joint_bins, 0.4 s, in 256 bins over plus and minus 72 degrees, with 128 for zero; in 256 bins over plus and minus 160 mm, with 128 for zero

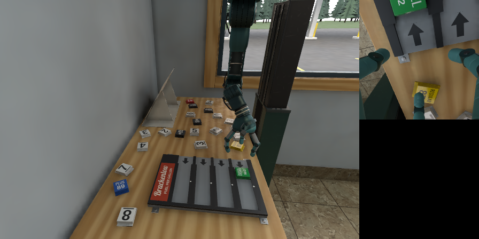R joints -82 -16 123 33 -80 125, 56 256 64, 0 6 -100, 74 -67 -4, 97, tips 0 -57 152, 49 29 153, -49 28 153. Torso joints 812. Base. Camera 227 975 573, 12 -88 -47, -99 -13 -1

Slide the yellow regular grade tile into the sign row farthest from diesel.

127 103 140 122 144 138 168 128 128 128 128 128 128 128 128 128 128 128 128 128
